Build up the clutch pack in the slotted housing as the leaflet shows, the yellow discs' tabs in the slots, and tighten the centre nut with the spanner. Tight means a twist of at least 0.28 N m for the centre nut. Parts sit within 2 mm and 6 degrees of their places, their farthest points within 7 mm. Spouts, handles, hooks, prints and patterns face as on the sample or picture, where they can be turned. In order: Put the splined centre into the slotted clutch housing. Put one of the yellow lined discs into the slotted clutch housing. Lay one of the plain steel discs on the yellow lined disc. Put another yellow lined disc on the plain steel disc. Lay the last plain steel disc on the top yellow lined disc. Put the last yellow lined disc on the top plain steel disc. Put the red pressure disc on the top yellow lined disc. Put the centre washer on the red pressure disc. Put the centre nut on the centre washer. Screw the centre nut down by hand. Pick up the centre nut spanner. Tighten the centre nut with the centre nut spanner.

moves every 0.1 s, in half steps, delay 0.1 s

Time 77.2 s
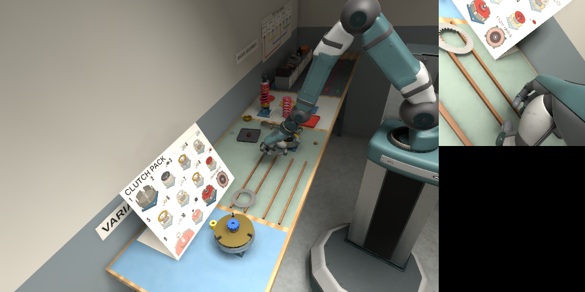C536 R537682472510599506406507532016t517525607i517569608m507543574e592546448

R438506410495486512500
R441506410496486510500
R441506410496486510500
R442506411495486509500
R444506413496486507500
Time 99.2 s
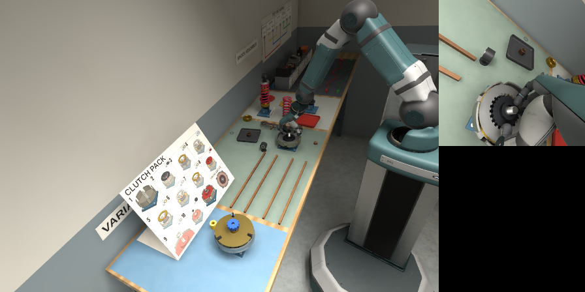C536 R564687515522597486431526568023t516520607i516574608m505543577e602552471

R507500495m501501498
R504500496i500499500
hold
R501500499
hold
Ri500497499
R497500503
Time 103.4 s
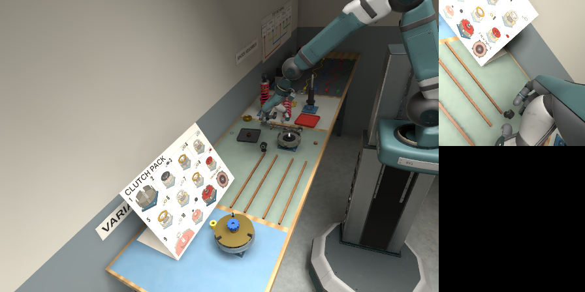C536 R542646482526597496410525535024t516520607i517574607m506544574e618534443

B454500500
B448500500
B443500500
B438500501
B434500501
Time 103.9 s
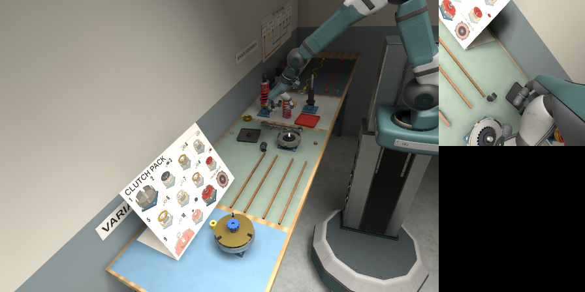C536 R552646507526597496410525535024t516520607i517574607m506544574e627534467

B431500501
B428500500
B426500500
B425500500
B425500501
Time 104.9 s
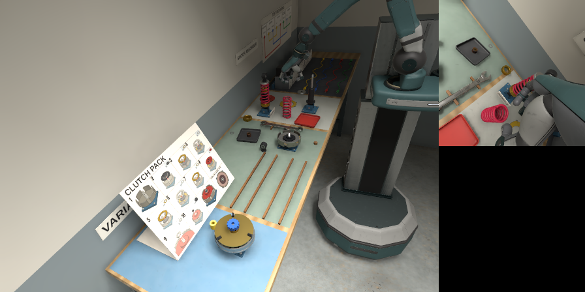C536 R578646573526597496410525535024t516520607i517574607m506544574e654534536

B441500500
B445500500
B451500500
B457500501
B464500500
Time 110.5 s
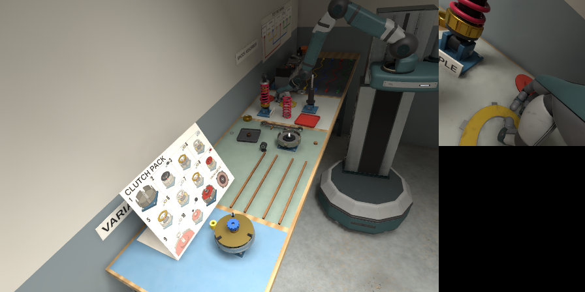C536 R573701623490599495418494557007t518530606i518560608m507544571e634570597

Ri503483490m500500497
Rm500500497
R499504498t500513493i502484490m500500497
R500498500t501512494i503485491m500500497
R500488500t500511494i502486491m500500497
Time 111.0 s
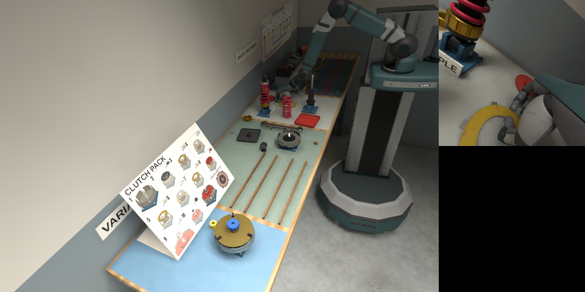C536 R573701623489599495418494557006t518531607i519560609m507544567e634570597

R502470499t500510494i501487492m500500497
R501454497i503487492m500501498
R498436492500498500500m500501498
R496420484500496500500i499488493
R495406473500494500500
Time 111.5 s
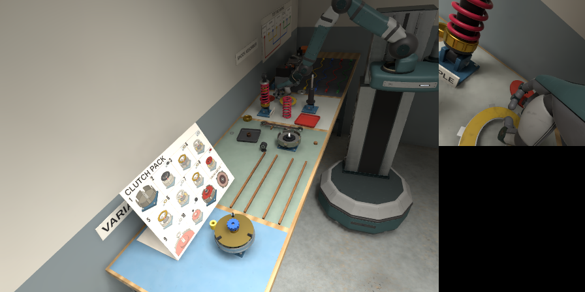C536 R573692623490599495418494556006t518531607i521559608m507545563e638563595

R493398465499492498500
R491396462499492498500t501510493i500489494
R489396458500490500500
R491398453500490500500
R489400449500488500500
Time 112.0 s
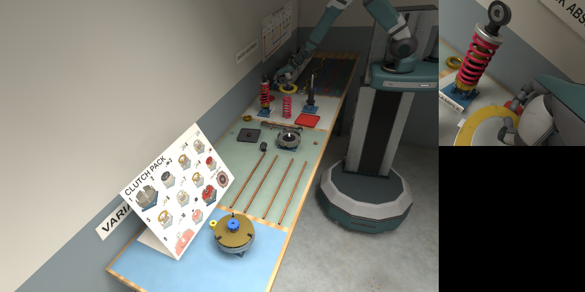C536 R571666614490599495414494551007t519531608i519560608m507545562e652546584

R485406442501486497500
R483414434501484497500
R480430420502480499500
R477450406502478499500
R476482395502474499500
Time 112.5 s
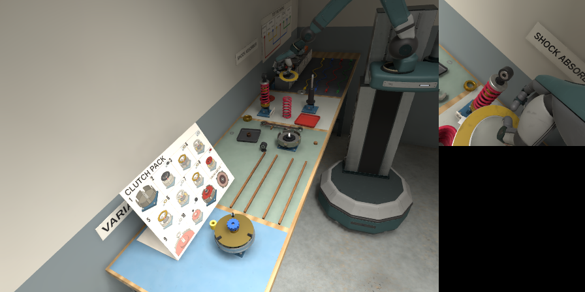C536 R568643599492600495408494538007t519531608i518560608m507545562e665536574

R475508391503472501500
R475530391504472500500
R475540393504474498500
R476546395502474499500
R476548395503474501500
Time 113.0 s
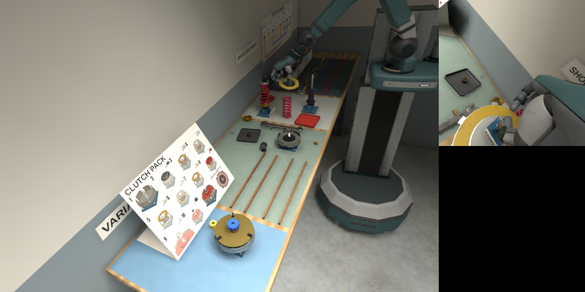C536 R562644575493600496402494517007t519531608i518560608m507545562e661537567

R476548395503474501500
R477548397503476501500t498510493
R477546397503476501500
R479546396503476501500
R479548396503478501500
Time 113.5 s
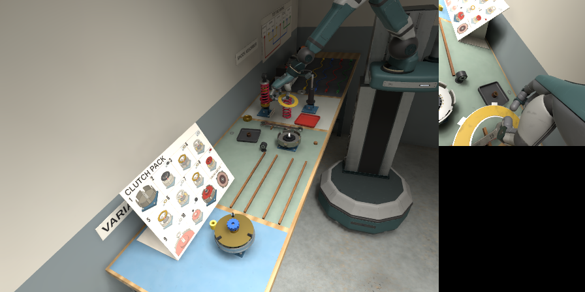C536 R556658546494600499400494492007t519531608i518560608m507545562e649544559

R480548398501478502500
R478548398501480502500
R480548402501482502500
R482548414500484500500
R485544429500488500500
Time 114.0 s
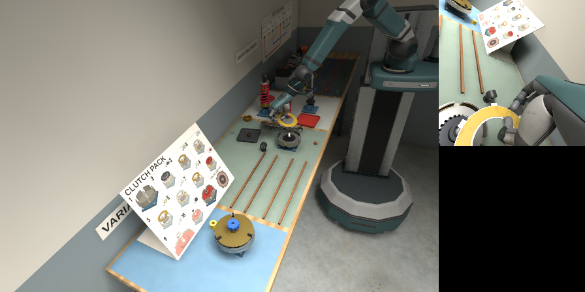C536 R550670521494600500404494473007t518531608i518560608m507545562e639555547

R491540453498492501500
R495534473
R498518488
hold
R502500499
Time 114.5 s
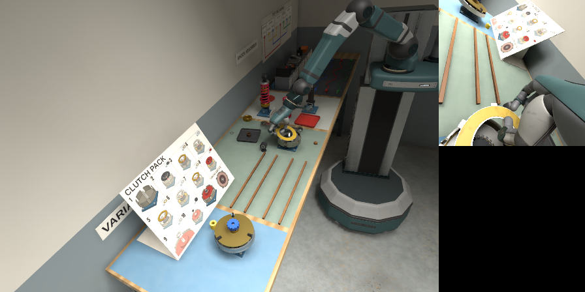C536 R547680510494600499406494467007t518531608i518560608m507545562e633564542

hold
R500500500502498499500i502490495
R499506498507494492500t499508493i502491496
R501514497512492485500i501492496
R501524497511492483500t498506494i501492496
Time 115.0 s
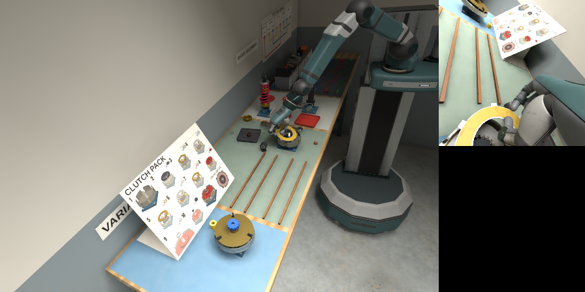C536 R548680509496600501406496465007t518531607i518560609m507545562e633564541

R499530498509492486500
R499524498505496493500t498504497i502491496
R500518500
Rt499503497
Rt500502498i501494497
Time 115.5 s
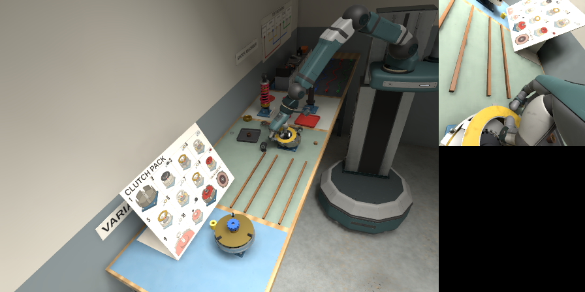C536 R548686509505600508408508461006t517532606i518561610m507545562e630570540

Rt500501499i500498499
Rt500499500i499501500
Rt500496501i499503500
Rt499494501i499507500m500500501
Rt500496500i500506499m500499505
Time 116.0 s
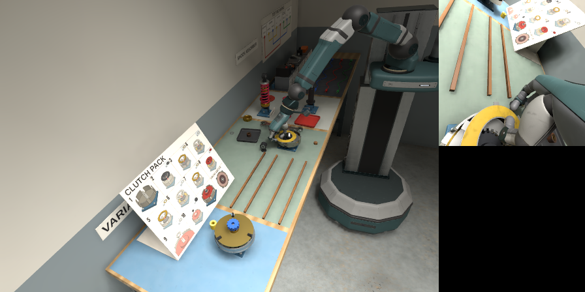C536 R548687509505600508408508461006t517532606i518562610m507545562e630570540

Ri500503499m500498507
Rt501500500i500500499m500498508
Ri500499499m500500506
Rm500501505
hold
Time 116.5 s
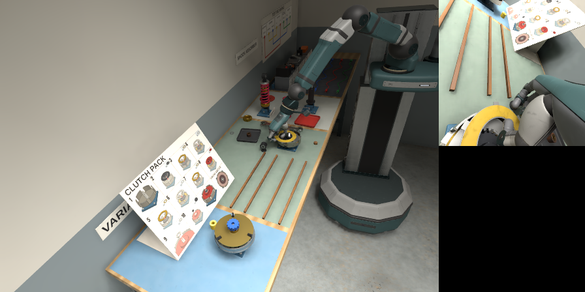C536 R548687509505600508408508461013t517527606i517567608m507543571e630570540

hold
R499500498503500489500
R499498498507502478500
R497498499507506471500
R496496505505510470500
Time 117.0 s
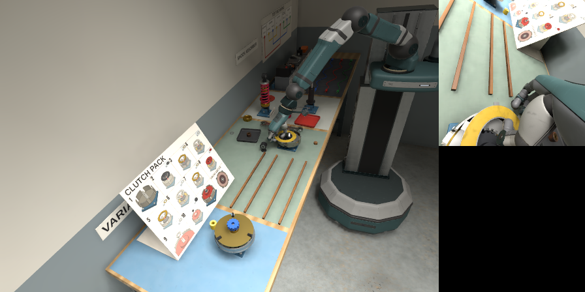C536 R548687509510599509409513461013t517527606i517567608m507544574e629571539

R497498511504516473500
R499498514502516478500
R503498510501510488500
R510498506
R514498504
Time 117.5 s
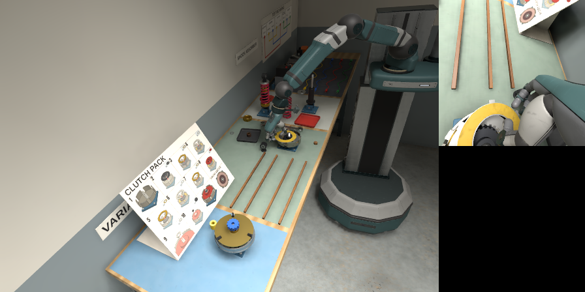C536 R548686511533594510411535472013t517527606i517567608m507544574e626577540

R514500504500500500500
R514500504
R514500504
R510500506
R508502511500502500500
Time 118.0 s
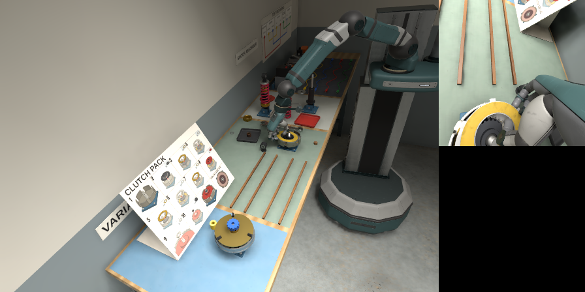C536 R552686512534594510410535473014t517527606i517568608m507544574e627574540

R507502514i500497499
R508502516
R507502514501502497500i500495499
R504500507500502500500i501494499
R499494503497500508500i501493498
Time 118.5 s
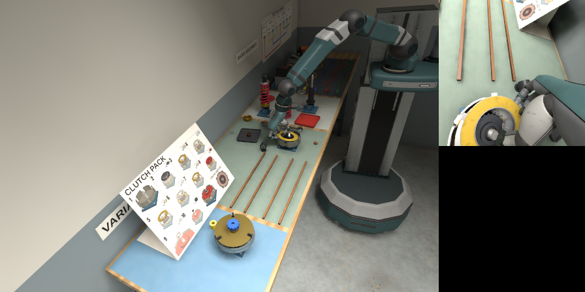C536 R553686515534594510410535474015t517527607i517571609m507544574e627573541

R494488501495500516500i501492498
R494480501493500526500
R496478500492498531500i500501500
R501480502493498531500
R503484501493498526500
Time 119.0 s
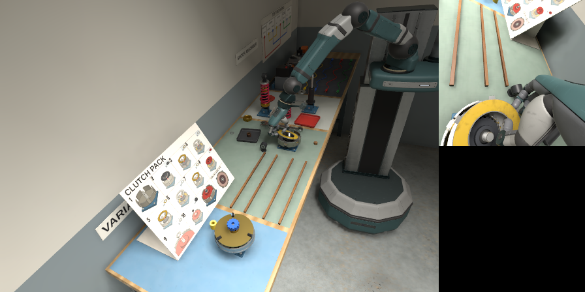C536 R551683515518598505406518472012t517527607i518564607m507544574e631567543

R500490500i500502501
R500496500498500505500
hold
hold
R502498512504498498500
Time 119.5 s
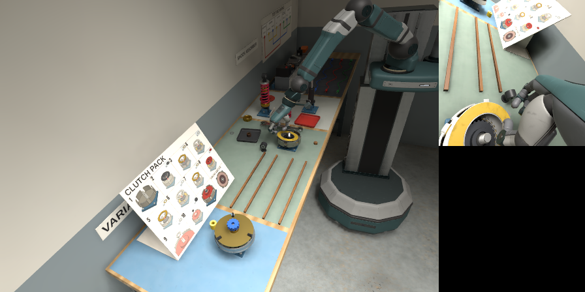C536 R551680515506600502404506471013t517527607i518567608m507544574e633563544

R505496527509494495500
R509498538513488491500
R512504544519482488500
R510514545517482489500
R508524541513488491500
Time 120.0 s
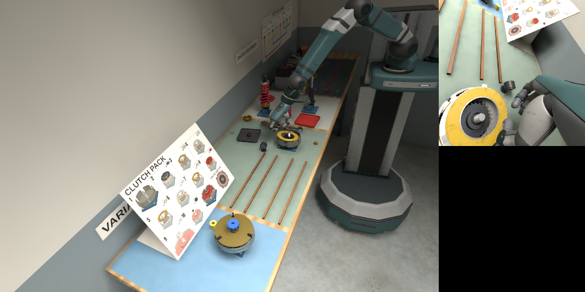C536 R553680522511599512408514464013t517527607i518567608m507544574e633562546

R505532527506494495500
R504532512
R504520503
R506508503
R507500505
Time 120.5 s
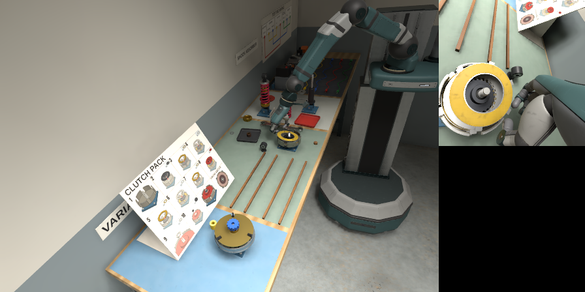C536 R554687528514597518411520460013t517527607i518567608m507544574e630565547

R507500505
R505500506500500500500
R505500506
hold
hold
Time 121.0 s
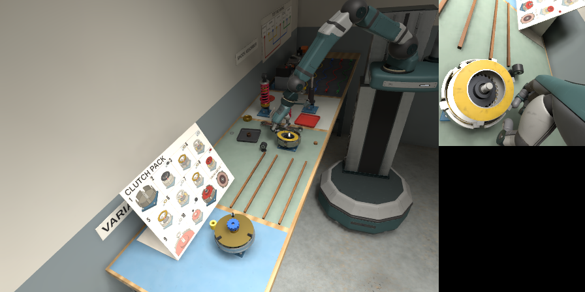C536 R556687530514597518411520460013t517527607i518567608m507544574e631564548

hold
R497484499
R494470497500502500500
R494464485495510498500
R496470471488518499500
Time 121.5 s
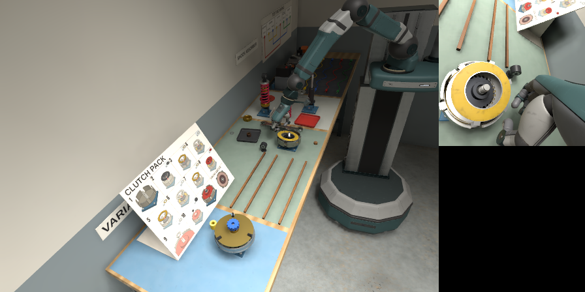C536 R556685530514597518410520460013t517527607i518567608m507544574e632563548

R496482459486526499500
R498492454482530496500
R497500452480532497500
R498500449480532497500
R498500449480532497500
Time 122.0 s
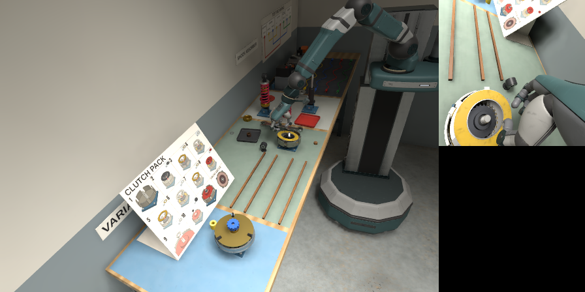C536 R555680520518598503404518477013t517527607i518567608m507544574e634562545

R498500449480532497500
R499508451480530497500
R499516455482528496500
R499526471489518497500
R501532488496506500500
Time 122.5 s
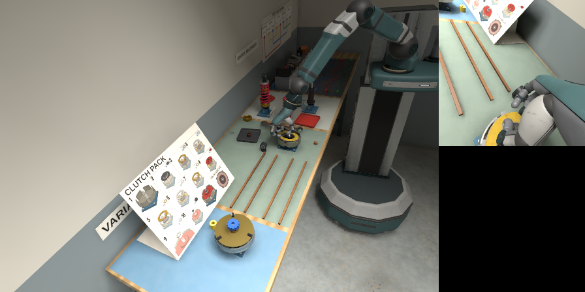C536 R554681506519596480402519501013t517527607i518567608m507544574e633565540

R505524497
R509508500
R512500501
R511500499
R511502499
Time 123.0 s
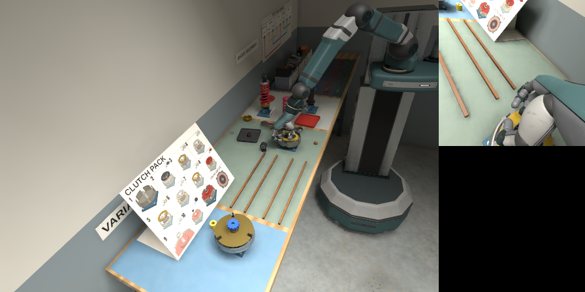C536 R556686504518595476402520506013t517527607i518567608m507544574e632567539

R511502499500498500500
R512500496
R509500495
R505500497
R502498499
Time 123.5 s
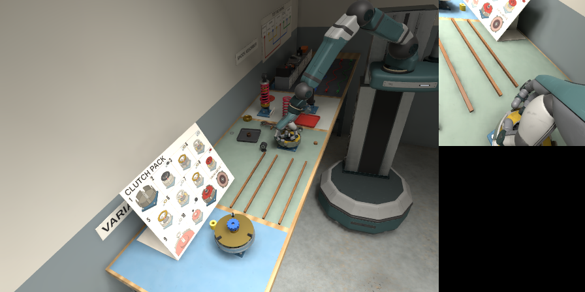C536 R558686503518595476402520505013t517527607i518567608m507544574e633566539

R496486500
R490476503502498499500
R486476512506490503500
R483482520511480508500
R484488524514474513500
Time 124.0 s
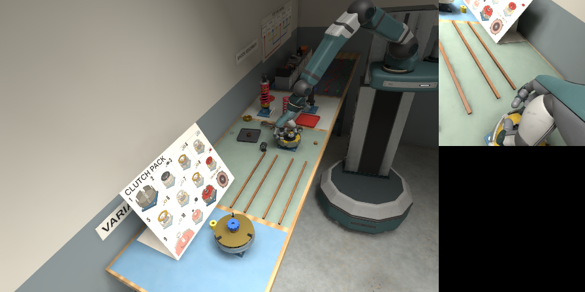C536 R557683504518596478402519502013t517527607i518567608m507544574e634564539

R484494526515472515500
R484496529516472514500
R484498529515474512500
R486498525515476510500
R490498519514480509500
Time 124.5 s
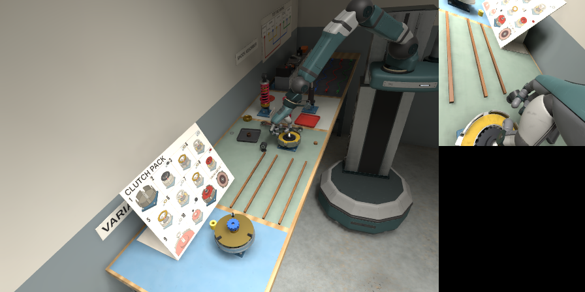C536 R552681511511599493402510482013t517527607i518567608m507544574e633563542

R493498513507488505500
hold
hold
hold
R509496513500502500500t499489501i498511499
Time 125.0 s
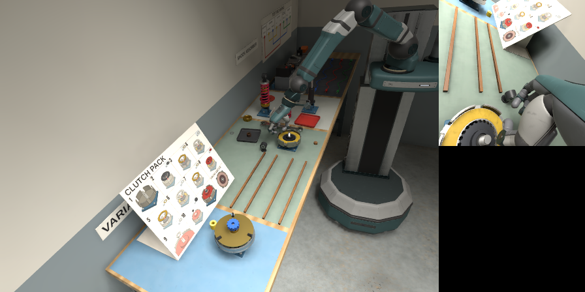C536 R550681515506600502404506471013t517527607i518567608m507544574e633563543

R519492528500504500500t498486503i498513502
R531486547500506500500
R542484559500508500500
R553482576500512500500
R561480586500514500500
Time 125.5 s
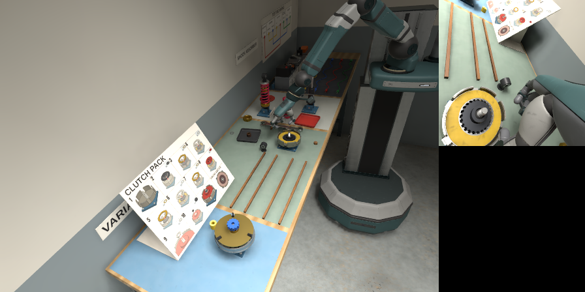C536 R558678525506600501403506476033t516514609i516580610m507544574e637557547

R564478591500516500500
R565478593500516500500
R563478594500518500500
R561476594500520500500
R556474597500520500500
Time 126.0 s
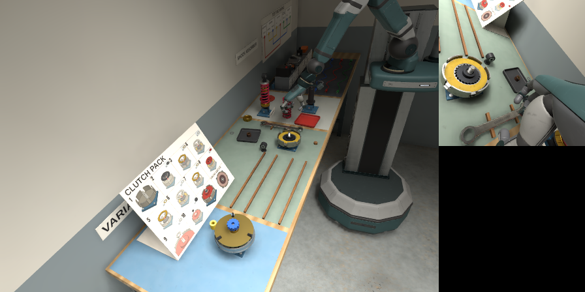C536 R573673546505600500401505490033t515514610i516580610m507544574e648546558

R551474602500522500500
R538474607501524502500
R525476611501526502500
R509484615501526502500
R492494617501526502500
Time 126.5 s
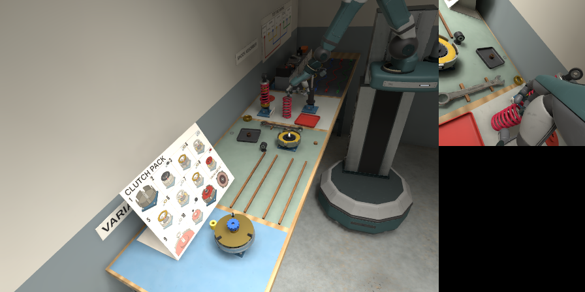C536 R585665574503600499401503513033t515514610i516580610m507544574e659538567

R475508615501524502500
R464522612501522502500
R457532608501520502500
R453534604501516502500
R449536601503514501500
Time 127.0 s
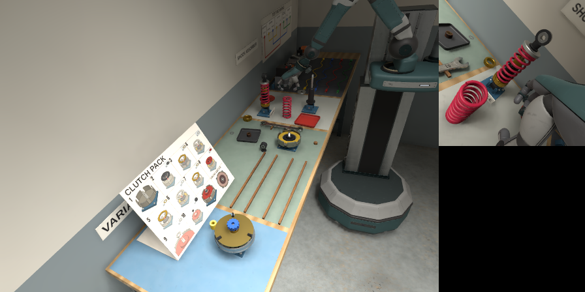C536 R577670601501600499406502533033t515514610i516580610m507544574e653543578

R448538599501514502500
R446538599501514502500
R446536599501512502500
R446534599501512502500
R448532595501510502500
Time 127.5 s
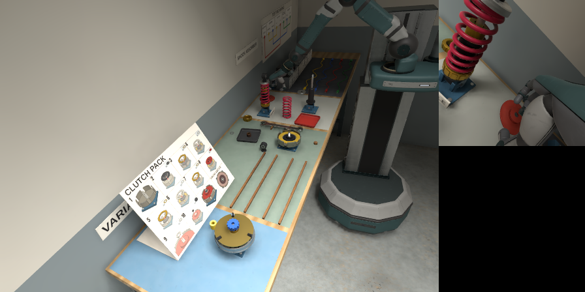C536 R563679626501600499410501544033t515514610i516580610m507544574e642557591

R453530586501508502500
R461528572501508502500
R476530549
R488532524
R496522509
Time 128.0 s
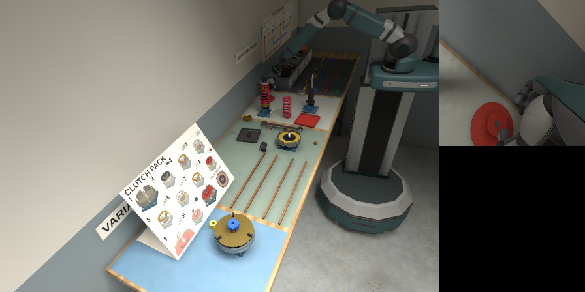C536 R554687644501600499414501550034t515514610i516580610m507544574e635571601

R499508503501500502500
hold
hold
R500512500
R503524501
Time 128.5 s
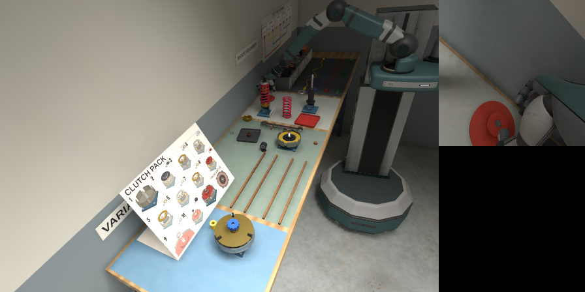C536 R553689644500600500414500551034t515514610i516580610m507544574e634574602

R505536502
R504538503
R503534501
R500526500
R500518500
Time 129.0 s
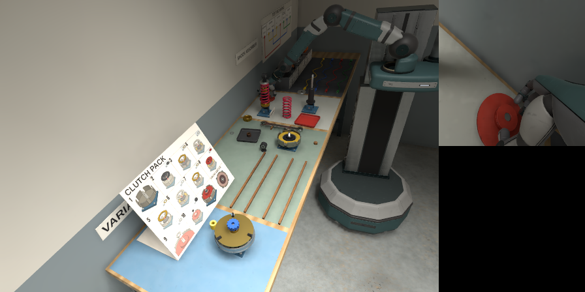C536 R554697645500600500414500551034t515514610i516580610m507544574e632579603

R500514500
hold
hold
Rt501505497i501495498
hold
hold
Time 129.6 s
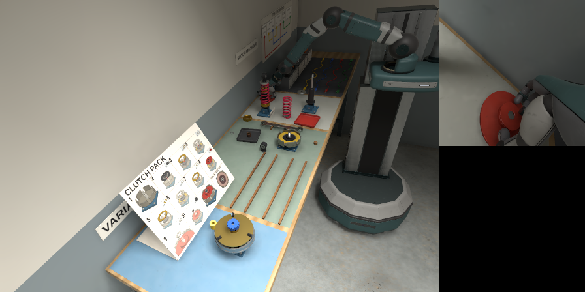C536 R554700645500600500414500551032t516514609i516579610m507544574e631581604

Rt499499500i500497499
Rt499497501i500495500
Ri500495500
Rt501505499i501497499
Rt501513497i501493497m500500497
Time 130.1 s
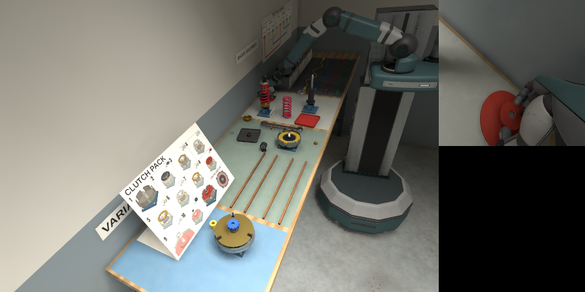C536 R554700645500600500414500551028t515515608i517572608m507544574e631581604

Rt502519495i502488494
Rt501517495i502486493m500500497
Rt502517495i503484493m500500497
Rm500500497
Rm500500497
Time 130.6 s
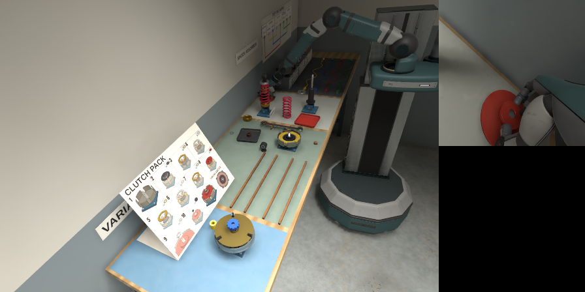C536 R554700645500600500414500551024t516519607i517572607m507544571e631581604

Rt501517494m500500497
hold
R500498500m500500497
R502488499
R503476496t500517494m500500497
R510464481
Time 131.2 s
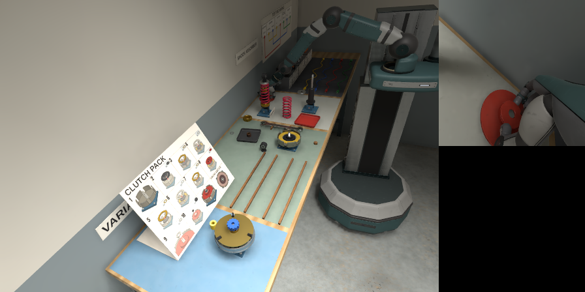C536 R554699645500600500414500551024t517520607i517573608m507544565e631581603

R520454465500496500500
R533444447500494500500
R542438433500492500500
R545432427500492500500
R546430424500492500500
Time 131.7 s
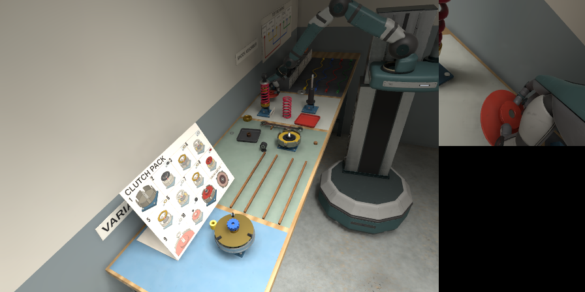C536 R560687634500600500412499547024t516520607i517573608m507544563e637566597

R548428423499492498500
R548426423499490498500
R546424424499490498500
R546424424499490498500
R544422425499490498500
